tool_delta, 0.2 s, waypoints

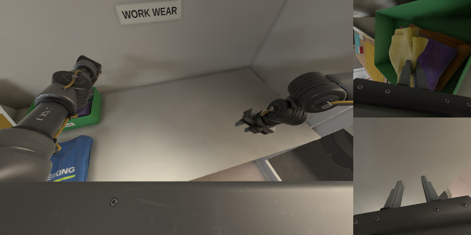R 312 488 275, -11 95 29, 85 24 -46, 41. L -618 543 500, -72 69 -8, 68 72 14, 9. Base. Head 0 56. Camera 668, 0 83 56, 100 0 0

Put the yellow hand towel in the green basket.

R500500500 L499502500501500500497 B500500500
